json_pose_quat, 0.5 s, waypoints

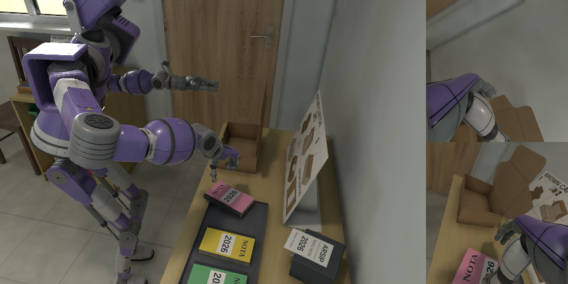R 486 -212 120, 1 1 -100, 71 70 1, 70, tips 15 4 125, 24 89 126, 6 89 125, -10 40 66. L 415 227 236, 68 -72 13, -73 -64 26, 96, tips 15 12 123, 21 -106 124, 4 -106 125, -13 -107 122. Base. Camera 462 -975 774, -1 82 -57, 100 1 0
{"right": {"position": [0.486, -0.212, 0.120], "rotation": [0.003, 0.387, 0.922, 0.005], "gripper": 0.070, "thumb": [0.015, 0.004, 0.125], "index": [0.024, 0.089, 0.126], "middle": [0.006, 0.089, 0.125], "ring": [-0.010, 0.040, 0.066]}, "left": {"position": [0.415, 0.227, 0.236], "rotation": [0.386, 0.636, -0.180, 0.643], "gripper": 0.096, "thumb": [0.015, 0.012, 0.123], "index": [0.021, -0.106, 0.124], "middle": [0.004, -0.106, 0.125], "ring": [-0.013, -0.107, 0.122]}, "base": [0.000, 0.000, 0.000]}

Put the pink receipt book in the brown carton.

{"right": {"position": [0.507, -0.234, 0.040], "rotation": [0.002, 0.316, 0.949, 0.009], "gripper": 0.096, "thumb": [0.015, -0.012, 0.124], "index": [0.024, 0.106, 0.124], "middle": [0.006, 0.106, 0.125]}}
